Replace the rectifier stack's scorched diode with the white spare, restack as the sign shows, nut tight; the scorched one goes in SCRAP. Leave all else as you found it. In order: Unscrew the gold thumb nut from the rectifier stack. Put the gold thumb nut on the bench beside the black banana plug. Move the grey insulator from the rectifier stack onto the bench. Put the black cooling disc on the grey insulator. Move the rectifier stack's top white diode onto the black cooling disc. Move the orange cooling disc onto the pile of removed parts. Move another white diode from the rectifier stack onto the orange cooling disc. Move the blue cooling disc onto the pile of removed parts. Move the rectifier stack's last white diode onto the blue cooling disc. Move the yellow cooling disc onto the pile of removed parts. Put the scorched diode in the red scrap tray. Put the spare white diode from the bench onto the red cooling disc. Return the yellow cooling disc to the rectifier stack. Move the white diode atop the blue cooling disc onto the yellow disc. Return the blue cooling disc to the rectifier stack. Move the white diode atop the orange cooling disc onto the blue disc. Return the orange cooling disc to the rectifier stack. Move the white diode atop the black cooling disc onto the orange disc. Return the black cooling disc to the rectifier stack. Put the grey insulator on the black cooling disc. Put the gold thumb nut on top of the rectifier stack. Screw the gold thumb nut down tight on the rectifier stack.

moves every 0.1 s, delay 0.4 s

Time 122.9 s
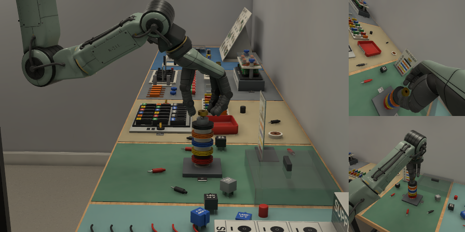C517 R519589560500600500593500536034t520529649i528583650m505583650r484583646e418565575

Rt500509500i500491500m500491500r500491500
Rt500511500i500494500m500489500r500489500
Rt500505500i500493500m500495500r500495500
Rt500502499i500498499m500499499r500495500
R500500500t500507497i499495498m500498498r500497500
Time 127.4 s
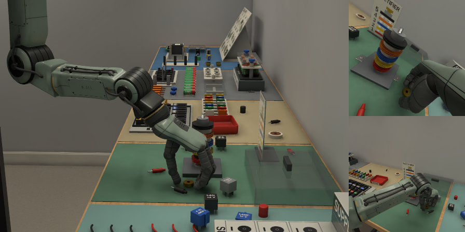C517 R509626534500600500599500483034t519530649i527583650m505583650r484583646e407565581

R500491500t500497500i500503500m500503500r500503500
R500478500t500496500
R500465500t500497500
R500457501
R500452501
R501449502500498501500
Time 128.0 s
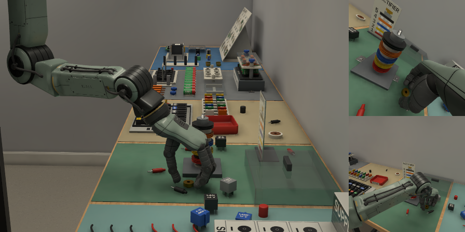C517 R509624534500600500599500483037t519528649i527584650m505584650r484585646e407565581

R502449505500497501500
R504450508500495500500
R505456514500492500500
R507465519501489501500
R510480524501486501500
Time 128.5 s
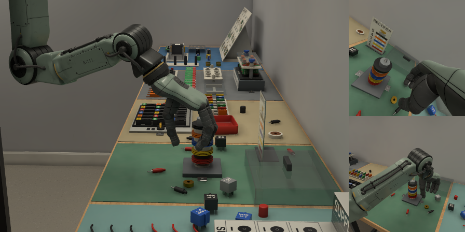C517 R510596535500600500599500485040t519526649i527586650m505586650r484586646e410565579

R512493528500484500500
R512499530500483500500
R512501531501482500500
R510506528501484500500
R509513523501487500500
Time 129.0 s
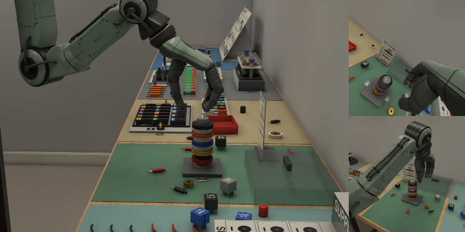C517 R514581546500600499600500507040t519526649i527586650m505586650r484586646e417565575

R506521514501492500500
R502528506501496500500t500502500i500498500m501499500r500498500
R500525502m501500500r500497500
R500517500t501508499i500495499m500498500
R500508500t500502500i500498500m500498500
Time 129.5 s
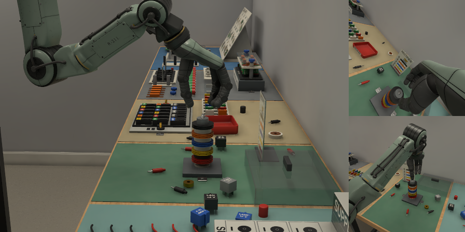C517 R519586559500600500595500532040t519526649i527586650m505586650r484586646e419564574

Rt500504499i500497499m500499500
Rt501510498i500494499m500497499
Rt500500501i500499500m500498500r500498500
Rt500501501i500497501m500494501r500495500
Rt499494501i500498501m500492501r500492500
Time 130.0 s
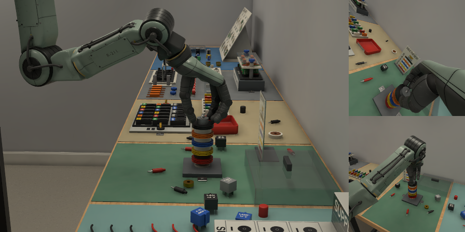C517 R519594560500600500594500534033t520531648i527582650m505584650r484583646e416565576

Ri500496500m500490500r500494500
Rt500497500i500494500m500495500r500494500
Rt500501500i500497500m500499499r500496500
Rt501509499i500496499m500498499r500495500
Rt501516496i500493497m500496497
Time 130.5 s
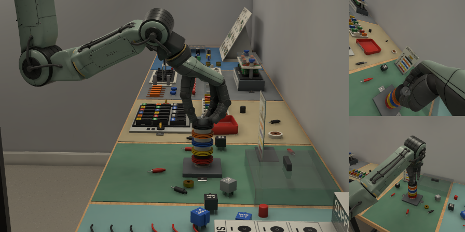C517 R519594560500600500594500534026t519531649i527577650m505576650r484576646e416565576

Rt502519495i500491496m500494497
Rt501515496i500490497
Rt501515496i499489497m501492498r500499500
hold
hold
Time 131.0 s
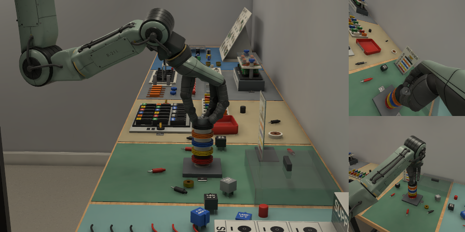C517 R519594560500600500594500534020t520536648i527575649m505576650r484571646e416565576

hold
R500491500
R500482500
R502475503500501500500
R506474508500502500500
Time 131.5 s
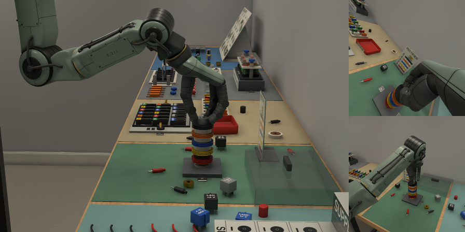C517 R519594560500600500594500534020t520536648i527574650m505575650r484570646e416565576

R515480520500506500500
R524488531500510500500
R528499537500511500500
R527511536500511500500
R522526530500509500500
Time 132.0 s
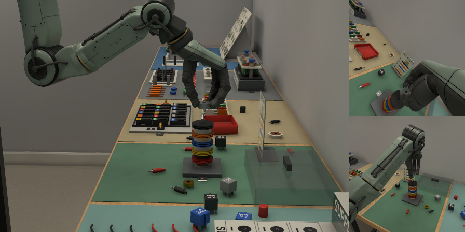C517 R522583564500600500596500529020t520536648i527574650m505575650r484570646e421564574

R516539522500507499500
R510547514500505499500
R505551508501503499500
R503552504
R501551502500501499500
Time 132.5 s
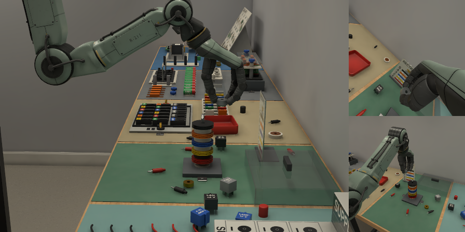C517 R535592582499600499599501511020t520536648i527574650m505575650r484570646e425564577

R499546500
R499537499
R499525498
R499515499t500512497i500493498m500494498
R499507499t500504499i500498499m500498499
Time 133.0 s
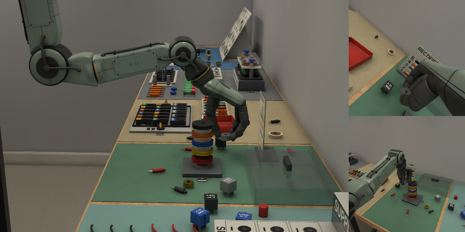C517 R536618585500600500600500508020t520536648i527574650m505575650r484570646e421564577

Rt500499500i500501500m500501500
Rr500501500
Rt500499500i500501500m500501500r500502500
Ri500501500m500501500
Rt500497500i500503500m500503500r500504500
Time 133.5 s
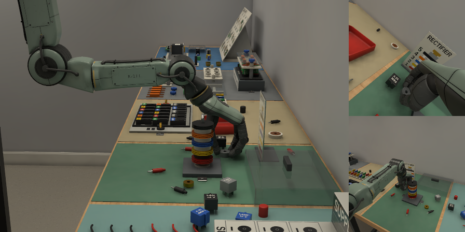C517 R536626584500600500600500508022t520535648i527575650m505576650r484570646e420564577

Rt500493500i500507500m500508500r500508500
Rt500494500m500507499r500511500
Rt500497500m500504499r500510500
Ri500502500
Rt500501500
hold
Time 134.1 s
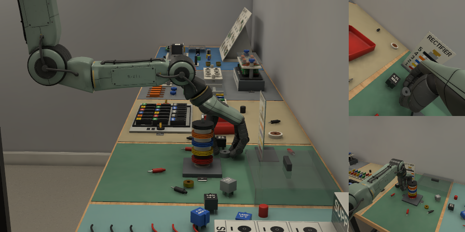C517 R536626584500600500600500508032t520529648i527580650m505582650r484576646e420564577

hold
R500489501t500498500i500503500m500502500r500503500
R500476501t500494500i500506500m500506500r500506500
R500464500t500491500i500509500m500509500r500509500
R500457499t500489500i500510500m500511500r500511500
R499451498500499500500t500489500i500510500m500510500r500510500
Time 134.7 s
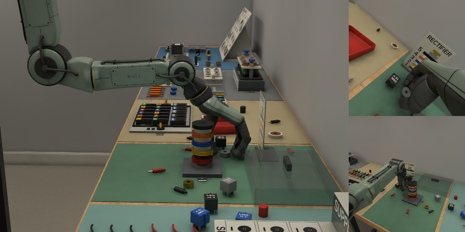C517 R536626584500600500600500508036t520528648i527584650m505584650r484584646e420564577

R497449496500498501500
R495449492500497501500
R491452488500496501500
R485459480500494501500
R480468473500492501500
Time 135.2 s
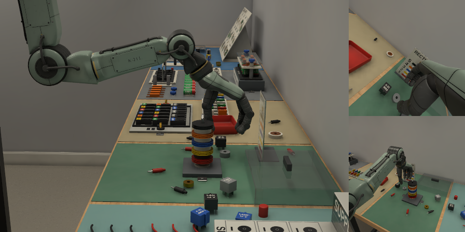C517 R536603584501600500600499509063t519515648i527597650m505597650r484598646e422564577

R475483466500489501500
R472498462500488501500
R475510466500490501500
R482518475500492500500
R490528487
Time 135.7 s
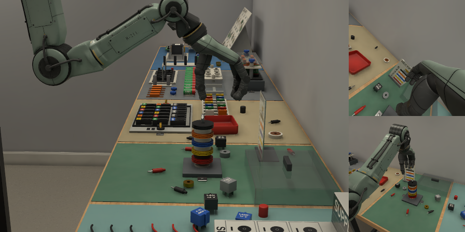C517 R528581573501600500598499520067t519513648i527599650m505599650r484599646e424564575

R497534496
R500531500
R500521500
R499511500
hold
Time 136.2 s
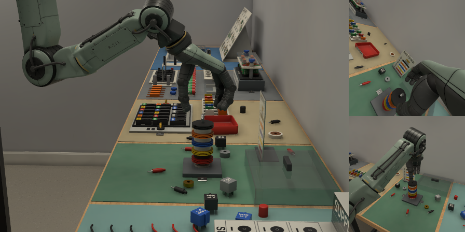C517 R519591560501600500594499534067t519513648i527599650m505599650r484599646e417565575

hold
hold
hold
hold
R499501501t500503500i500498500m500499500r500498500
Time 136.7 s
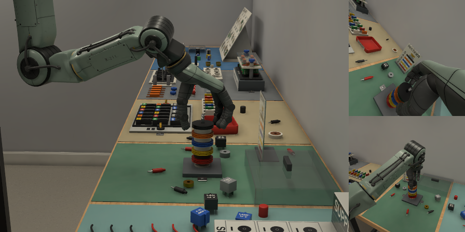C517 R519598560501600500594500534067t519513648i527599650m505599650r484599646e415565576

Rt500507500i500495500m500495500r500495500
R500500500t500510500i500491500m500492500r500491500
Rt500511500i500489500m500489500r500490500
Rt500501500i500499500m501500500r500495500
Rt500507500i500497500m500499500r500496500
Rt501514498i500494499m500498499
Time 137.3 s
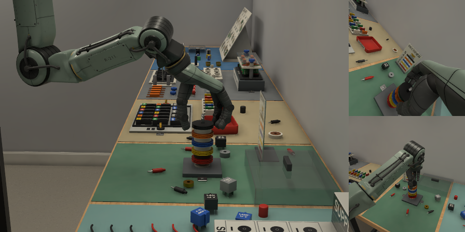C517 R518599560501600500594500533057t520518648i527594650m505595650r484595646e414565576

Rt501518497i500490499m500495499
hold
Rt501518497i500488498m500492499r500497500
hold
hold
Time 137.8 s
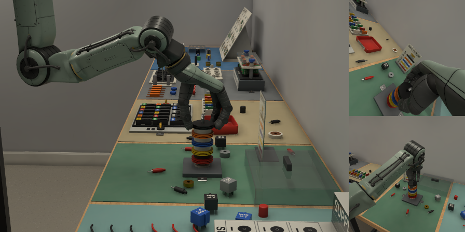C517 R518599560500600500594500533048t520524648i527590650m505592650r484588646e415565576

hold
R500492500
R500482500
R500473500
R501468502
R508471510500503501500
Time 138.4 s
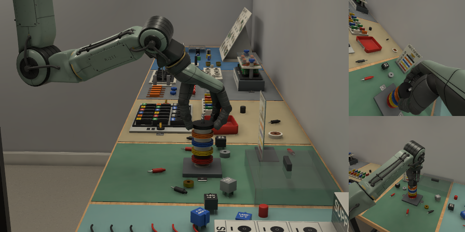C517 R518597560501600500594499533047t519524649i528589650m505591650r484585646e415565576

R515479520500506501500
R523488529500509500500
R528497536500511500500
R526511535501511500500
R523524530501510499500
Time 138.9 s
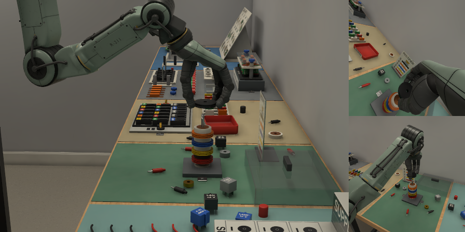C517 R522583565500600500596500529046t519524649i528589650m505591650r484585646e421564574

R516536522500507499500
R510544514500505499500
R506549508
R503548504500501499500
R501539502
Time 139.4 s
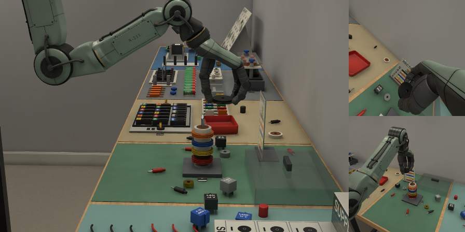C517 R534591582500600500599500511046t519524649i528589650m505591650r484585646e424564577

R499527500
R499514499
hold
hold
R499508500
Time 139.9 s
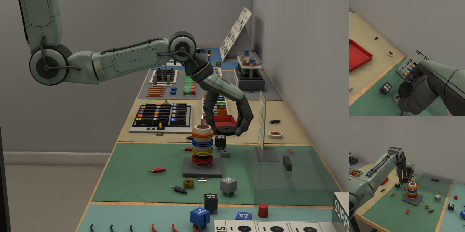C517 R536613584500600500600500509046t519524649i528589650m505591650r484585646e421564577

R498517500t502519496i499489498m501493498
R498521500
R499520500
R500515500
R500510500t502514498i499491499m500495499
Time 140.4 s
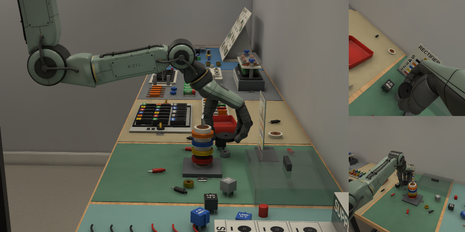C517 R536618584500600500600500509046t519524649i528589650m505591650r484585646e420564577

Rt500505500i500497500m500498500
Rt500499500i500501500m500501500
Rr500501500
Ri500501500m500501500r500502500
Rt500499500i500501500m500501500
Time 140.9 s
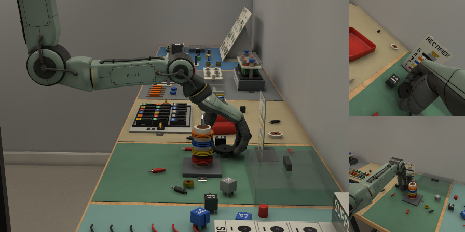C517 R536624584500600500600500509047t520524649i528589650m505591650r484585646e420564577

Rt500497500i500503500m500503500r500504500
Rt500492500i500507500m500507500r500508500
Ri500506500m500506500r500511500
Rt500496500i499503500m500502500
hold
Rr500501500
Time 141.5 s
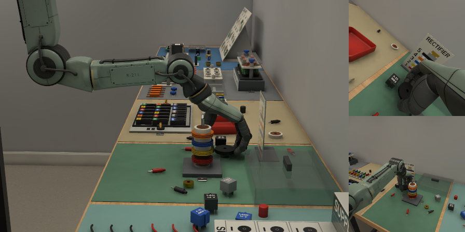C517 R535625584500600500600500509056t519519649i528594650m505595650r484589646e420564577

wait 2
R500489500
R500475500
R500463500
R499455499t500502500i500498500m500498500r500498500
R498450497t500505500i500495500m500495500r500495500
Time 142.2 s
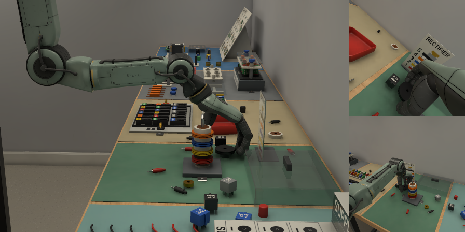C517 R535624584500600500600500509063t519515649i527597650m505597650r484598646e419565577

R497448495500499501500i500497500m500498500
R493449490500497501500t500501500m500499500r500499500
R489452485500495501500t500501500i500499500m500499500r500499500
R483463476500492500500t500507499i500495499m500496499
R477475468500490500500t500501500i500499500m500498500
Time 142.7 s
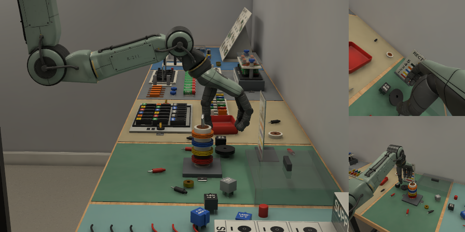C517 R535601583501600500600499509057t519518649i527594650m505594650r484595646e422564577

R472490463500488501500
R472503462500488501500
R479516471500491500500
R488524483500495500500
R495532492500497501500
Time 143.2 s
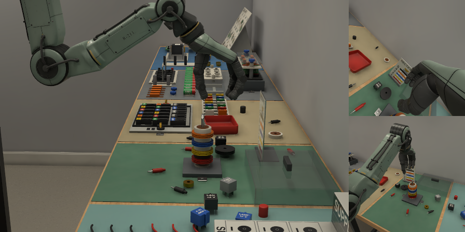C517 R526581571502600500598498522050t519522649i527591650m505592650r484593646e422564575

R498536498
R500529500
R500518500
R500508500
hold
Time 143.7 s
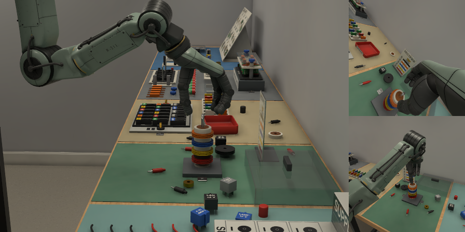C517 R518591560501600501594498534053t519520649i527592650m505592650r484593646e417565575

R500500500
Rt500502500i500498500m500498500r500498500
Rt500505500i500494500m500494500r500494500
Rt500508500i500491500m500491500r500491500
Rt500510500i500489500m500489500r500489500
Rt500510500i500494500m500494500r500494500
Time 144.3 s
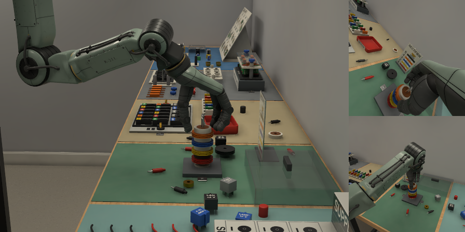C517 R518600560501600501594499534053t519520649i527592650m505592650r484593646e414565576

Rt500504499i500500499m500501499r500495500
Rt500506498i500495498m500497498r500496500
Rt501513497i500490498m500494498
Rt502518495i500486497m501491498
hold
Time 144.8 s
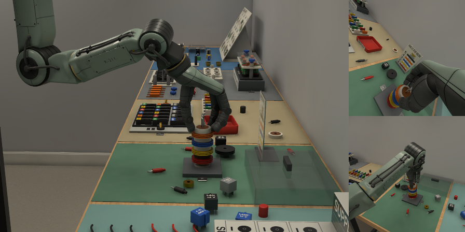C517 R519600560501600501594499534037t519528649i527584651m505584651r484581646e414565576

Rt501518496r500499500
Rm500492498
Rt500512497i499491498m500494498
R499498500
R499491500
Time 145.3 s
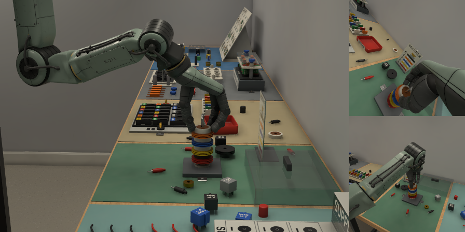C517 R519600560501600501594499534035t520530648i527583650m505584650r484578646e414565576

R500481500t501513497i500490498
R499470500t501515497i500489498m500493498
R500464501500501500500t501513497i500491498
R506469508500503500500i499490498
R514477518500506500500t501515497i499490498m501493498
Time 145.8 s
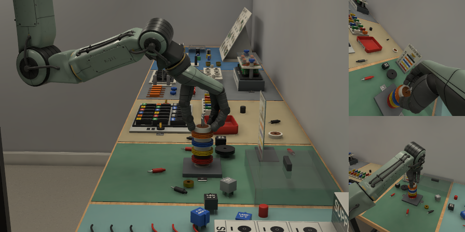C517 R519598560501600501594499534035t519529648i527583650m505584650r484577646e415565576

R523487530500509501500t501517496i499489497m501493498
R528496537500511501500t501519496
R527510536500511500500
R523525531500510499500m501493498
R517538522500507499500
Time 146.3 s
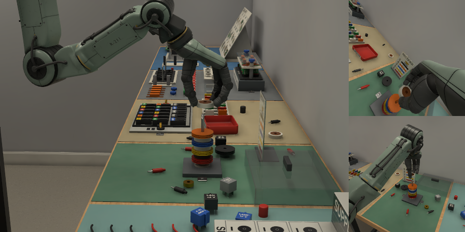C517 R522582566501600500596499527034t520529648i527582650m505583650r484577646e422564575

R511546514500505499500
R506550508501503499500
R503551504
R500546502
R499538500
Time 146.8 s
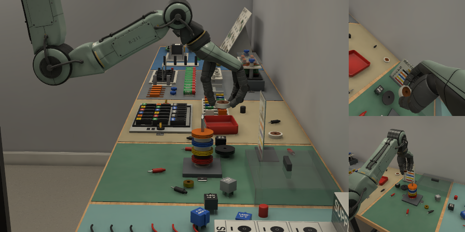C517 R534592581500600500599500511034t520530649i527582650m505584650r484577646e424564577

R499526499
R499515499500501499500t501514497i500491498m500494498
R499506500t500505499i500497499m500498499
Rt500499500i500501500m500501500
R500500500r500501500
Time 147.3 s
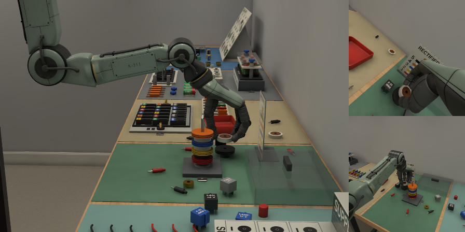C517 R536618584500600500600500509034t520530649i527582650m505584650r484577646e420564577

Rt500499500i500501500m500501500r500502500
Ri500501500m500501500
Rt500497500i500503500m500503500r500504500
Rt500495500i500505500m500505500r500507500
Rt500496500m500503500r500509500
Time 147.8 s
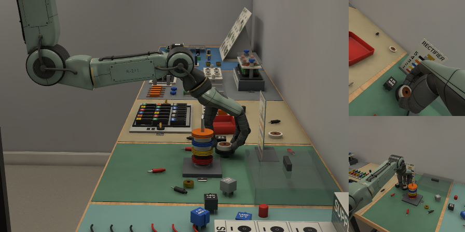C517 R536620584501600500600499508037t520528649i527583650m505585650r484577646e419564577

Rr500508500
hold
hold
R500489500t500497500i500502500m501502500r500503500
R500475500t500494500i500506500m501506500r500506500
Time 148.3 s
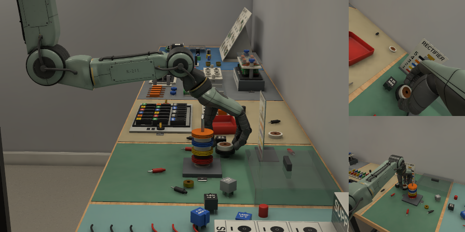C517 R536620584501600500600499508046t520524649i528588650m505589650r484584646e419564577

R499461499t500491500i500509500m500509500r500509500
R498453498500499500500t500492500i500508500m500508500r500508500
R497449495500498501500
R494449491500497501500
R489452485500495501500
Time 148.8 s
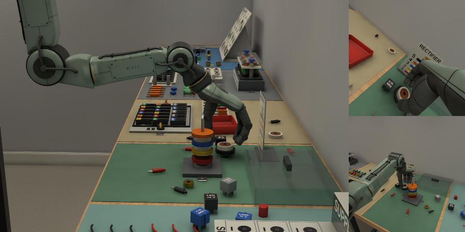C517 R536613584501600500600499508054t519520649i528592650m506593650r484593646e420564577

R483459478500493501500
R477473469500490501500
R473489463500488501500
R473503463500489501500
R477513468499490501500
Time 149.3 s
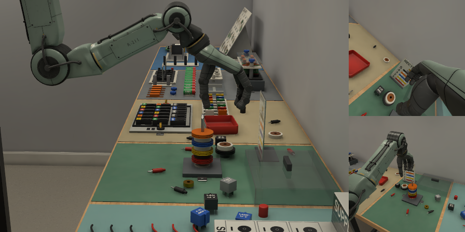C517 R532586579501600500599498514066t519513649i528599650m505599650r484599646e423564576

R485524480499494501500
R494533492500498501500
R499538499
R500538500
R500529500499500500500
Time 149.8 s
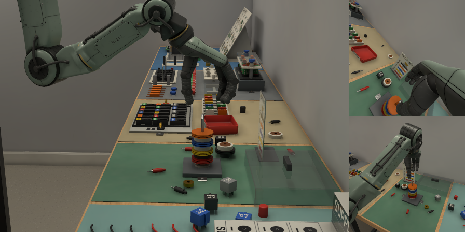C517 R519585561501600500594499533067t519513649i528599650m505599650r484599646e418565575

R499518500
R500508500
hold
hold
Rt500503500i500498500m500498500r500498500
